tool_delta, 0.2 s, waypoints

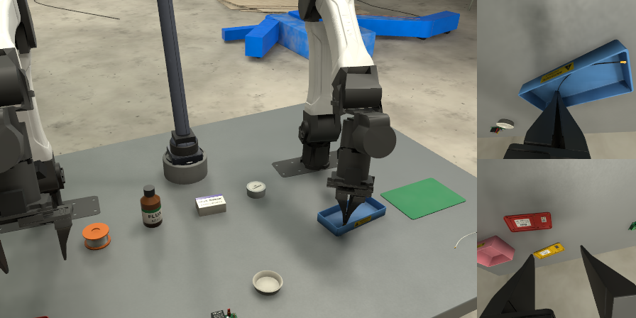R -289 470 518, 14 92 -37, 94 -1 34, 75. L 208 578 752, -9 93 -35, 97 1 -23, 1. Camera 593, 0 51 86, 100 0 0

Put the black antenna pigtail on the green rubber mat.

L506496491501504500499
